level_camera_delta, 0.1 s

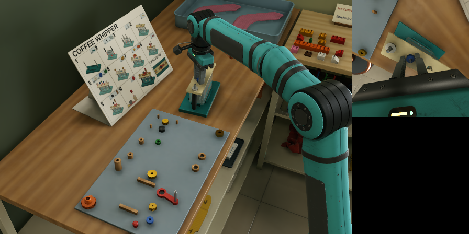R 91 863 1181, 0 100 0, -43 0 90, 26. Camera 980, 0 67 75, 100 -1 0

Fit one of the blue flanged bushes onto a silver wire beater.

R500500500501500500505
